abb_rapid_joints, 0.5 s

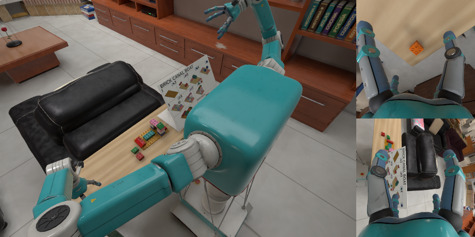R joints 37 80 24 118 -61 85 -89, 355 -307 504, 48 69 -54, 82 -58 0, 126, tips 0 -73 123, 72 0 123, 0 72 123, -72 0 123. L joints 48 97 -72 104 -90 63 -70, 362 545 87, 1 7 -100, -1 -100 -7, 126, tips 0 73 123, 92 0 112, 0 -72 124, -92 0 112. Torso joints 450. Base. Camera -119 489 858, 45 -50 -74, -76 -65 -2
T_ROB_R: MoveAbsJ [36.7,79.7,23.8,118.4,-60.8,84.6,-88.9], vmax, fine, tool0;
T_ROB_R: g_MoveTo 126.1;
T_ROB_R: Set_thumb [0.0,-72.6,123.2];
T_ROB_R: Set_index [72.4,0.0,123.3];
T_ROB_R: Set_middle [0.0,72.4,123.3];
T_ROB_R: Set_ring [-72.4,0.0,123.3];
T_ROB_L: MoveAbsJ [47.9,96.8,-71.7,103.7,-90.3,62.6,-70.0], vmax, fine, tool0;
T_ROB_L: g_MoveTo 126.1;
T_ROB_L: Set_thumb [0.0,72.9,123.3];
T_ROB_L: Set_index [91.7,0.0,112.2];
T_ROB_L: Set_middle [0.0,-71.9,123.6];
T_ROB_L: Set_ring [-92.2,0.0,112.2];
Set_torso [450.5];
Set_base [0.0,0.0,0.0];

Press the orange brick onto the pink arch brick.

T_ROB_R: MoveAbsJ [36.8,79.7,23.7,118.3,-60.7,84.6,-88.9], vmax, fine, tool0;
T_ROB_R: Set_ring [-72.3,0.0,123.3];
T_ROB_L: MoveAbsJ [49.7,92.6,-76.9,97.0,-86.1,62.1,-75.7], vmax, fine, tool0;
T_ROB_L: g_MoveTo 101.5;
T_ROB_L: Set_thumb [0.0,56.1,123.6];
T_ROB_L: Set_index [96.1,0.0,108.5];
T_ROB_L: Set_middle [0.0,-56.2,123.1];
T_ROB_L: Set_ring [-95.6,0.0,108.5];
